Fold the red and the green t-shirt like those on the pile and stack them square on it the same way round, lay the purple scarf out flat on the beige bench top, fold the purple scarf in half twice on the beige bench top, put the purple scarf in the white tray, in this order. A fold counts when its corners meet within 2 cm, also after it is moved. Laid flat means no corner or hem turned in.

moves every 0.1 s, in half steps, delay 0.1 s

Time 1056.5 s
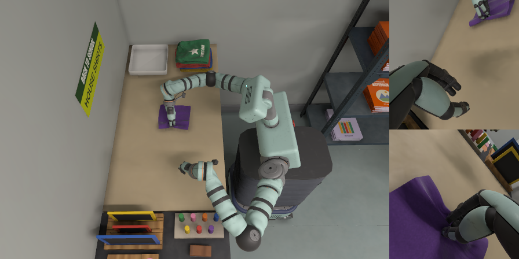C559 R467829460501600500500500400004t512531605i518545606m503549605e521808521 L490800373501600499582499443022t513478604i517443606m503443605e547768298

R502500501t500506500i499499500
Rt501509497i498493497m500496499
Rt502517493i498487495m501493498
Rt504523489i498482492m501491497
hold
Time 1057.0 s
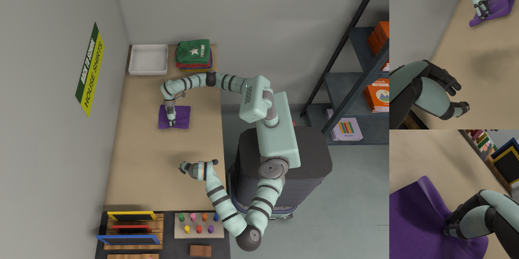C559 R467829460501600500500500400001t512533605i519544606m503549605e521808521 L490800373501600499582499443022t513478604i517443606m503443605e547768298

hold
Rm500494498
hold
R502496501
R502492501
R501488503
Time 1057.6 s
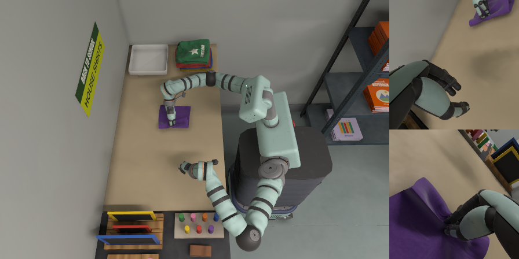C559 R467828460501600500500500400000t510534604i517543606m504545605e521808521 L490800373501600499582499443022t513478604i517443606m503443605e547768298

R503480503
R503476503501500503500
R502474505
R501476504
R501482503
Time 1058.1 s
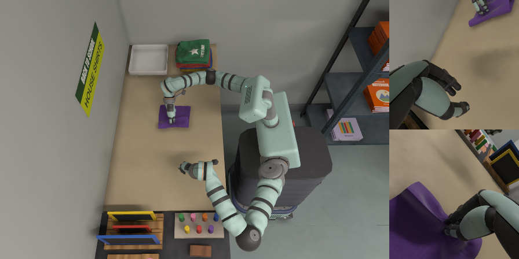C559 R467823461499600501500501400000t510534604i517543606m504545605e520805522 L490800373501600499582499443022t513478604i517443606m503443605e547768298

R501488503
R502492501
hold
hold
hold
R502502501
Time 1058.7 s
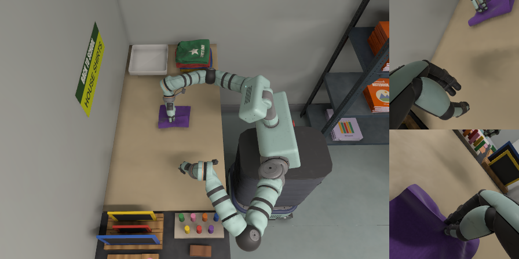C559 R466822461500600501500501400000t510534604i517543606m504545605e520803522 L490800373501600499582499443022t513478604i517443606m503443605e547768298

R503508499
R503512497
R503516497498500499500
R503518497
R503516499
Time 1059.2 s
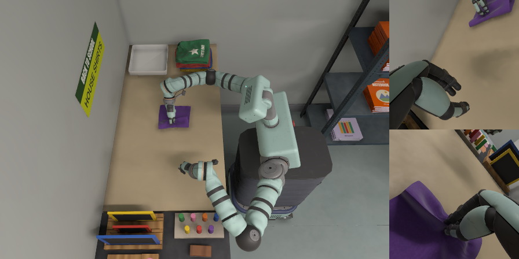C559 R467825460500600500500500400000t510534604i517543606m504545605e520805522 L490800373501600499582499443022t513478604i517443606m503443605e547768298

R503512499
R503508499
R503502499
R503498499500498500500
hold
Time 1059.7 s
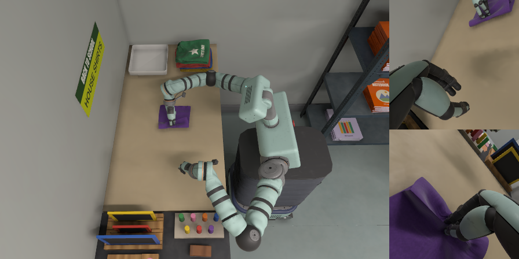C559 R467828460500600500501500400000t510534604i517543606m504545605e521807522 L490800373501600499582499443022t513478604i517443606m503443605e547768298

hold
hold
R502498501
hold
R502500501
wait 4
Rt504518492i499487494m500497498
R501498496t503503498i500503500m500507500
R502498494t503485500i501518500m500515500
